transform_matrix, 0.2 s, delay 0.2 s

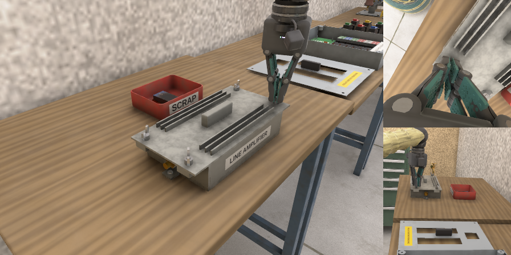R 604 -333 88, 0 0 -100, 99 14 0, 3. Camera 466 253 352, 44 -73 -52, -86 -51 -1
matrix: -0.137 0.991 -0.005 0.604 0.991 0.137 -0.001 -0.333 0.000 -0.005 -1.000 0.088; gripper: 0.003

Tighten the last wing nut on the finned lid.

matrix: 0.377 0.926 -0.001 0.605 0.926 -0.377 0.000 -0.332 0.000 -0.001 -1.000 0.088; gripper: 0.000
